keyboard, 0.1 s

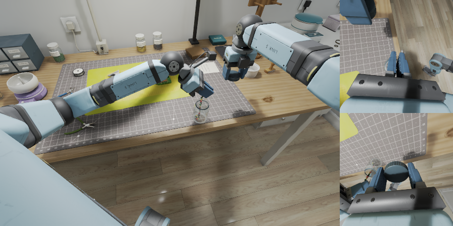R 246 398 551, 0 100 0, 99 0 11, 53. L 139 421 474, 76 64 -7, -9 0 -100, 6. Camera 576, 0 75 66, 100 0 0

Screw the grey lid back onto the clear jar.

R> x10 L> a1 f9 x6
